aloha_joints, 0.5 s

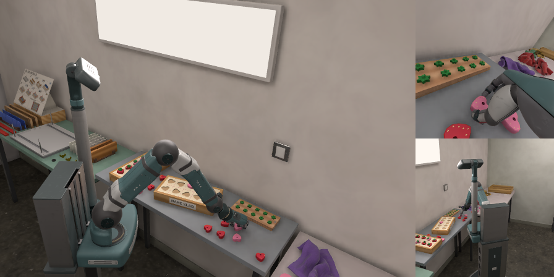R joints -15 36 113 -12 35, 624 179 20, 9 38 -92, 98 -22 1, 21, tips 16 21 124, 16 71 125, 6 44 71. Torso joints 594. Camera 366 -966 1081, 6 89 -46, 100 -4 6
[-0.254, 0.634, 1.967, -0.212, 0.611, 0.22, 0.016, 0.021, 0.124, 0.016, 0.071, 0.125, 0.006, 0.044, 0.071, 0.594]

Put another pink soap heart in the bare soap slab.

[-0.289, 0.649, 1.841, 0.002, -0.012, 0.06, 0.016, 0.026, 0.124, 0.016, 0.066, 0.124, 0.006, 0.044, 0.066, 0.594]
